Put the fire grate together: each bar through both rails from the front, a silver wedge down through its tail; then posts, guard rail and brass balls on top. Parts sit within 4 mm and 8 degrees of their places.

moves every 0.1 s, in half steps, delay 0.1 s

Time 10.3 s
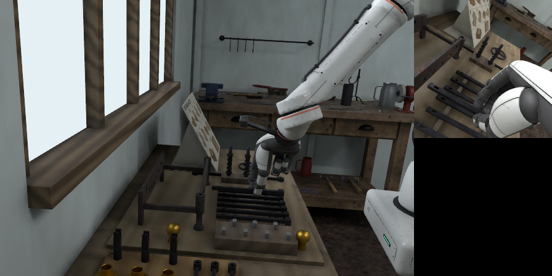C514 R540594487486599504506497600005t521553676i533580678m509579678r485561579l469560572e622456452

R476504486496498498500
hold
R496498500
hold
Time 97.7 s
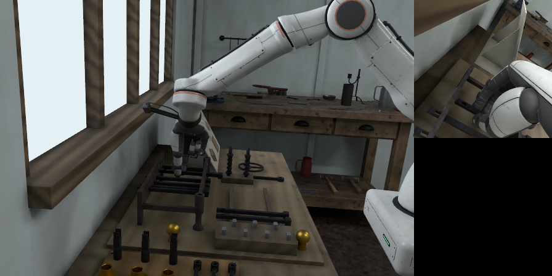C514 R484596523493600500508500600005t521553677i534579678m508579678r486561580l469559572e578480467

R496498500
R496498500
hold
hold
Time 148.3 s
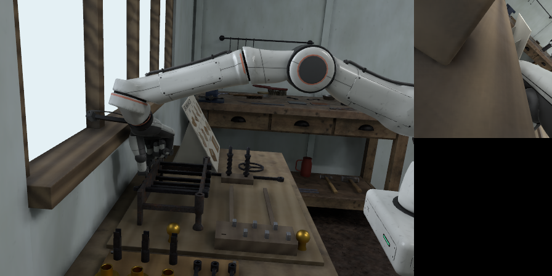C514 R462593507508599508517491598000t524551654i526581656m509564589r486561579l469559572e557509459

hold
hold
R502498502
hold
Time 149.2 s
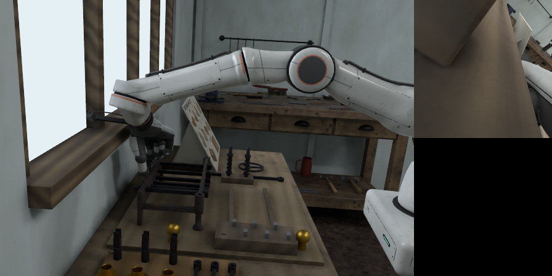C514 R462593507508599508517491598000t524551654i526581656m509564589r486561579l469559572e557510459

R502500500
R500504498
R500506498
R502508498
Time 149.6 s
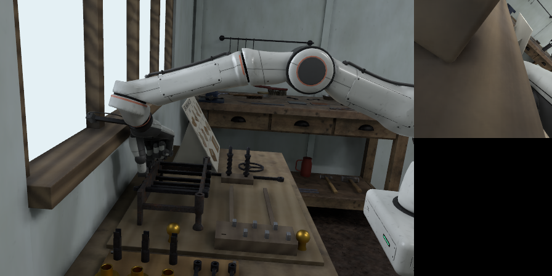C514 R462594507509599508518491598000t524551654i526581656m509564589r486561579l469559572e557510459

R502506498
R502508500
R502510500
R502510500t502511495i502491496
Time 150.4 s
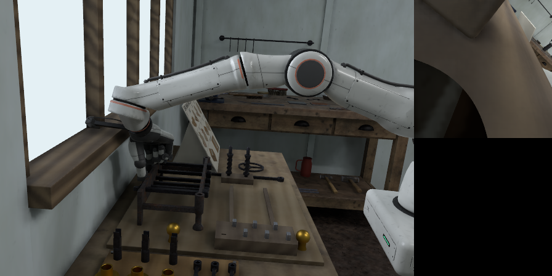C514 R462597507509599508517490598002t523550654i526582657m509564589r486561579l469559572e556512459

Rt500498500i499502500
Rt500495500i499507499m500499503r500499502l500499502
Rt501495500i499507500m500499508r500496504l500500504
Rt501498500i499507500m500497510r500498508l501497507
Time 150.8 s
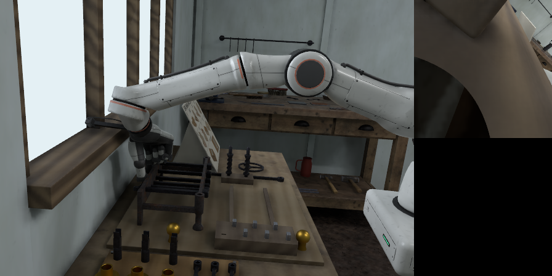C514 R462597507509599508517490598007t523546654i525586656m509563591r486560581l469559573e556512459

Rm500499510r500499506l501499504
Ri499503501m500500508r500500504l501498506
Rr500500503l501498504
Rm500501503r500500503l501498504
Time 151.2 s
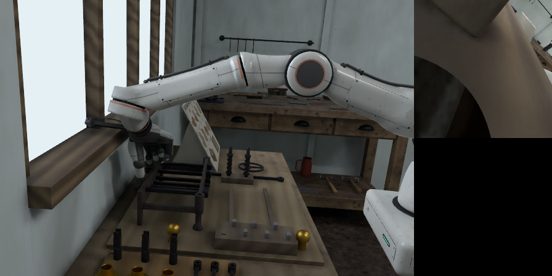C514 R462597507509599508517490598010t524545654i525590656m509561603r486557588l469556581e556512459

Rr500500503l500500502
Ri500501501r500500503l500500502
R504496502i500500501m500500501r500500503
R504480502
R504458502
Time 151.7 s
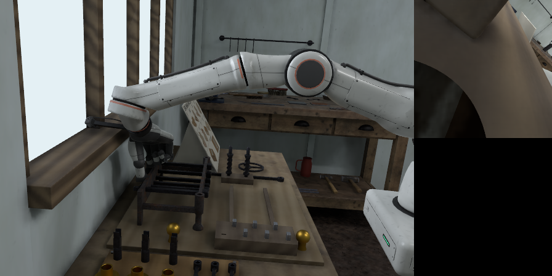C514 R462597507509599508517490598010t524545654i525590657m509562605r486557593l469555585e556512459

R508434497i499499500
R511422493500502502500i500499499
R520416484500502504500i500498499
R533424472500500504500
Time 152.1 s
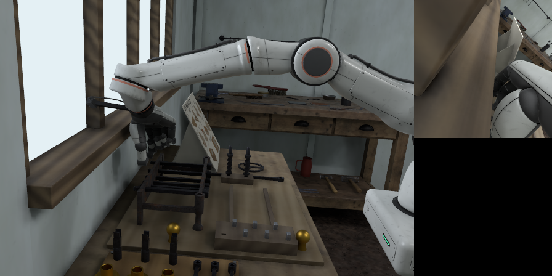C514 R463582506507599508518491598010t524545654i525590657m509562605r486557594l470555585e559505458

R550440459500500504500
R561458447
R570480440500502502500
R576496434500502502500
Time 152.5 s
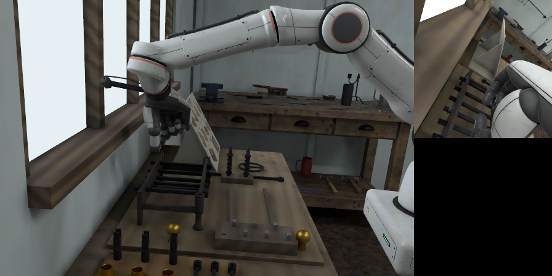C514 R474571496504600509518491598009t524545654i525589657m509562605r486557594l470555585e570488455

R577510432500502502500
R577520432500502502500
R576528436500502502500
R576534436
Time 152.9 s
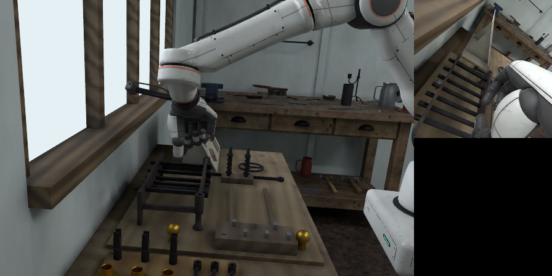C514 R490574481500600510520491598009t524545654i525589657m509562605r486557594l470555585e583475449

R574536436500502502500
R572540436
R572544438498500502500
R568544441498500502500
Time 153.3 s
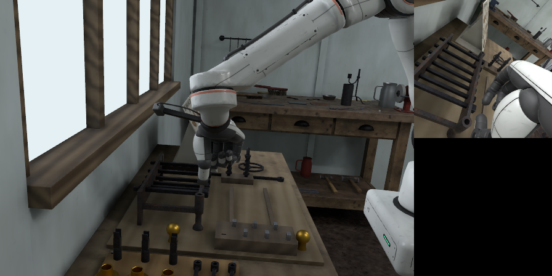C514 R506583467498599511521490597009t524545654i525589657m509562605r486557594l470555585e591469444

R568546441500502502500
R566548443500502502500
R565548445498502502500
R559544450498500502500
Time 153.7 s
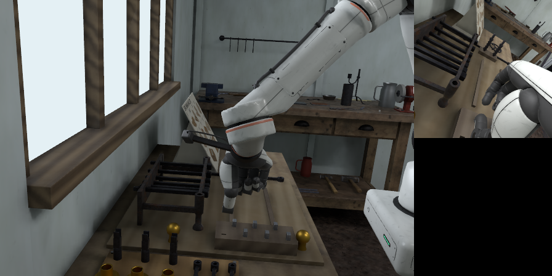C514 R520593454495599512522490597009t524545654i525589657m509562605r486557594l470555585e596467439

R546536461
R530524477498500500500
R515510490
R506502497
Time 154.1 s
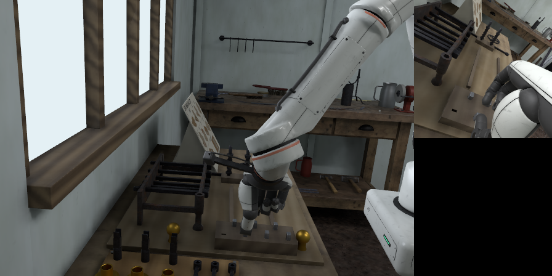C514 R529601447493599512522490597009t524545654i525589657m509562605r486557594l470555585e597467434

hold
hold
R500512502
R500524502
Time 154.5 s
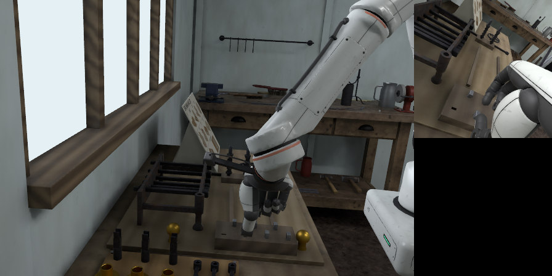C514 R529601446493599511522491597009t524545654i525589657m509562605r486557594l470555585e597467434

R502528502
R502522502
R502512502
hold
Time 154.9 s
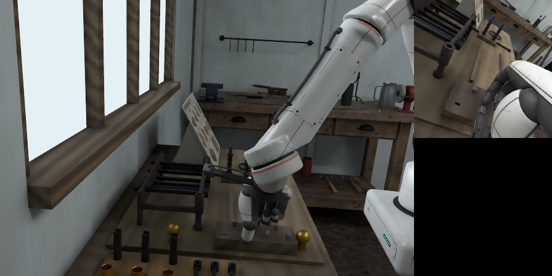C514 R529607447494599511522491597009t524545654i525589657m509562605r486557594l470555585e594469433

hold
Rt500504501i501495500
R502500502
Rt500504500i501495500
Rt500503500i500495500
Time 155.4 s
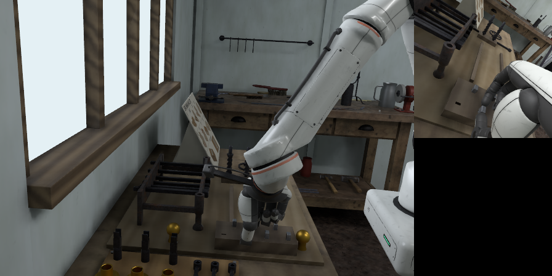C514 R529607447494599511522491597004t524548655i526585657m509562605r486557594l470555585e594469433

Rt500503500i500495500
Rt500498500i500499500
Rt501504497i501495497m500500498r500500498l501500498
Rt501510495i502490494m500499495r500500496l501501496
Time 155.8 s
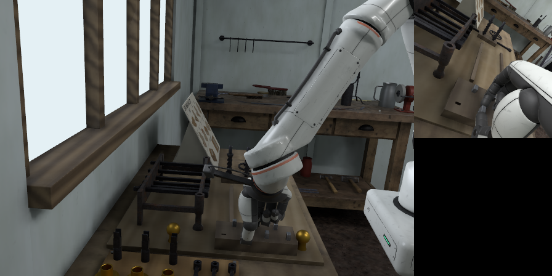C514 R529607447494599511522491597001t524549655i526582658m509562605r486557594l470555585e594469433

Rt502514493i503487492r500500496
Rm500500495r500500496l501501496
Rt501514494i502487494m500500495r500500496l501501496
Rm500500496r500500496
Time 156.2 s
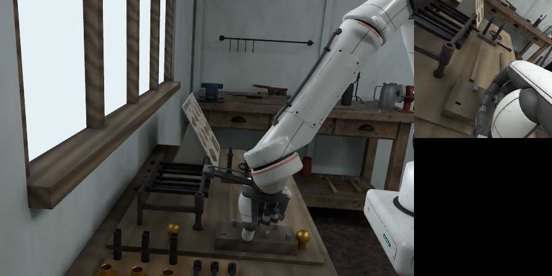C514 R529607447494599511522491597000t525551654i527580656m509561600r486557589l470556580e594469433

Rt501514494m500500496r499501496l500501497
Ri502487493m500500496r499501496l500501497
Rm500500496r500501496l500501497
R502488502m500501496r500501497l500501497
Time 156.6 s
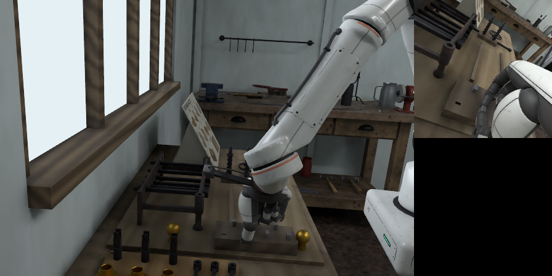C514 R529607447494599511522491597000t524551654i526580656m509561594r486558584l470558576e594469433

R502470502
R500452502m500502498r499502498l500501498
R500444502500502502500
R497430506
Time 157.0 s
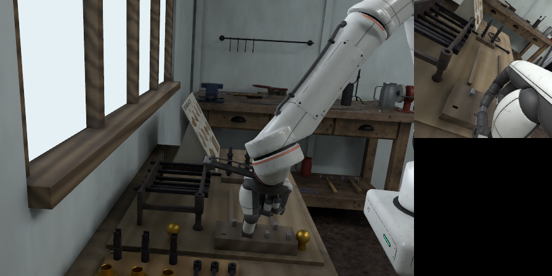C514 R529601447493599511522491597000t524551654i526580656m509563590r486559580l469559573e597467434

R489414511500500504500
R476410523501500506500
R463412532501500506500
R446424544501500506500
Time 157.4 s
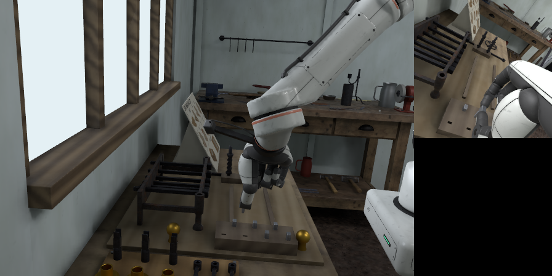C514 R526584449490599511523492597000t524551654i526580656m509563589r486560580l469559572e606462439

R435444553503500506500
R426462562503500506500
R424476564501500508500
R420486567501500508500
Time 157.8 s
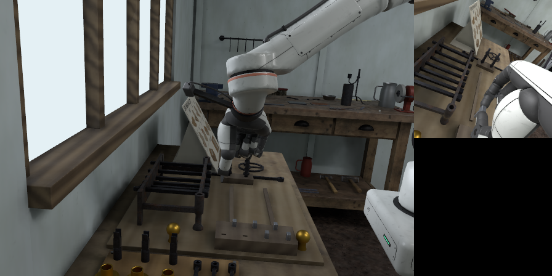C514 R512571460487599511523492597000t524551654i526580656m509563589r486560580l469559572e606461443

R420498567503500508500
R418508567503500508500
R420514565501500508500
R420518567501500510500
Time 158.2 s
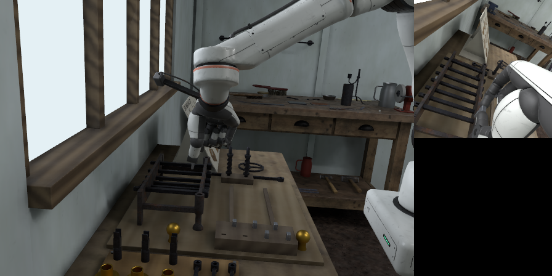C514 R494570474483598511523493597000t524551654i526580656m509563589r486560580l469559572e595466446

R422524566503500510500
R424530562503500510500
R424536562501498510500
R431538555501498508500
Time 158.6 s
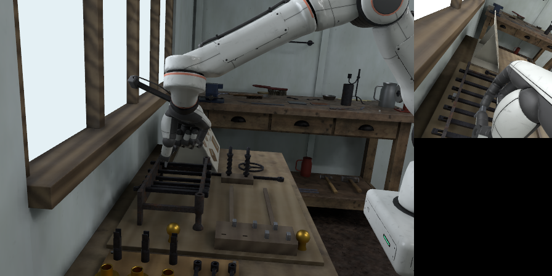C514 R477575488479597512524494597000t524551654i526580656m509563589r486560580l469559572e582475450

R441538548501500508500
R459536534501500508500
R478532520
R491522507
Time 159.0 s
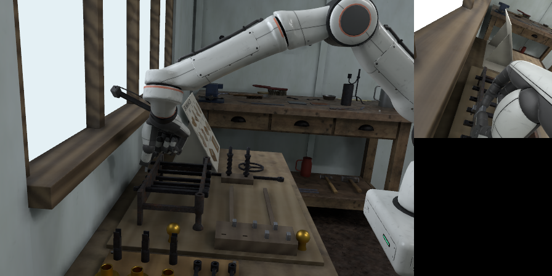C514 R464583498475596511524495597000t524551654i526580656m509563589r486560580l469559572e572485454

R498510502
hold
hold
hold
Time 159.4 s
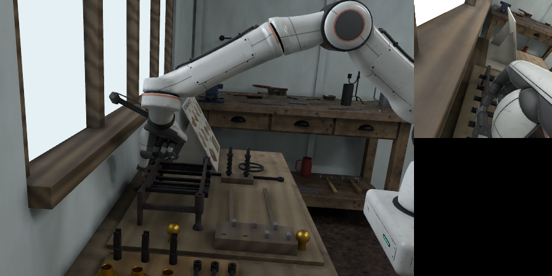C514 R462587499474596512524495597000t524551654i526580656m509563589r486560580l469559572e571486454

R500502498499498488500
R496504498500496476500
R494508499497496468500
R496508498496496466500
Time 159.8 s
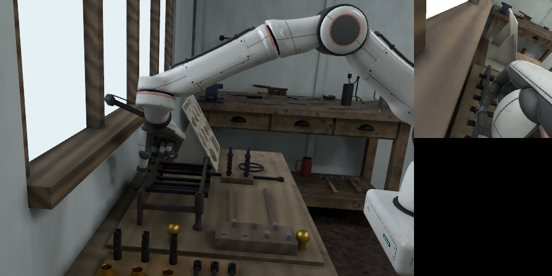C514 R462587499482598511522493597000t524551654i526580656m509563589r486560580l469559572e568490454

R496508498497496468500
R496510496497496470500
R500514498498496480500
R502516500499498490500
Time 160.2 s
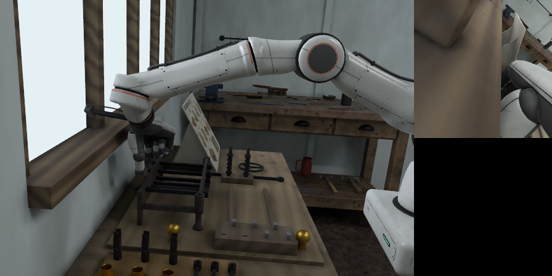C514 R462589498506599508517491598000t524551654i526580656m509563589r486560580l469559572e558505455

R502510500
R502506500
R502502502
R502502504
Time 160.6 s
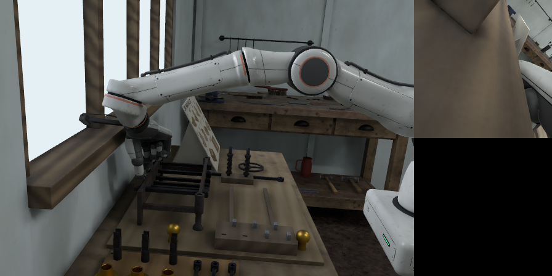C514 R462592498511599508516490598000t524551654i526580656m509563589r486560580l469559572e556510455

R503502506
R503502506
hold
hold
